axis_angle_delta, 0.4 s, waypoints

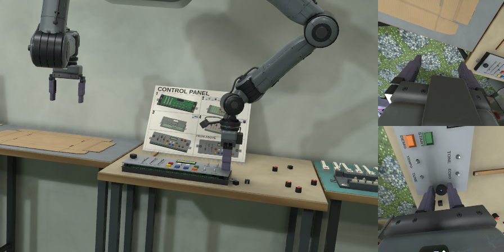R 139 -295 51, 0 0 -100, 100 -5 0, 32. L 253 300 215, 0 0 -100, 0 -100 0, 94. Base. Camera -1247 -235 401, 99 5 -16, 7 -99 8

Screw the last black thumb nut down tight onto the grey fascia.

right rotation: 0.00 0.00 1.00 5.5; gripper: 0.0
left position: 0.0 0.0 0.0
base: 0.0 0.0 0.0
